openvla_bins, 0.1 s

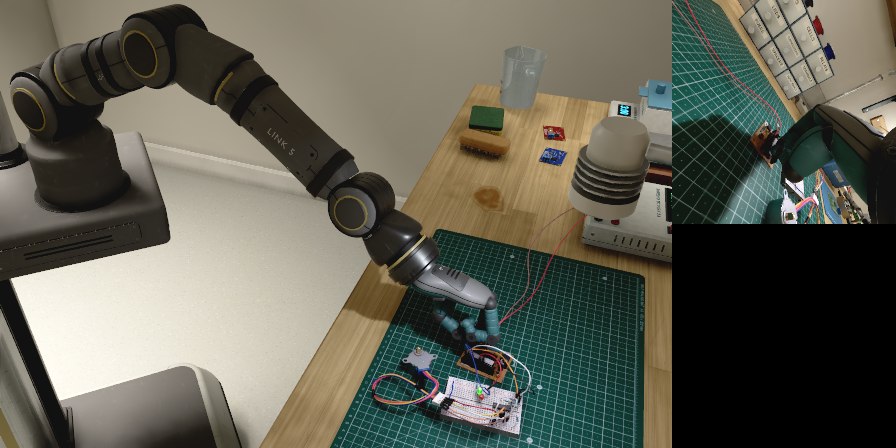R 162 147 720, 18 94 29, 88 -2 -47, 0, tips 18 37 68, 16 32 101, 5 37 63. Camera 559, 0 -82 -58

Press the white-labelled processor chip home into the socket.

128 127 127 128 128 128 0 128 128 128 128 128 128 128 128 128
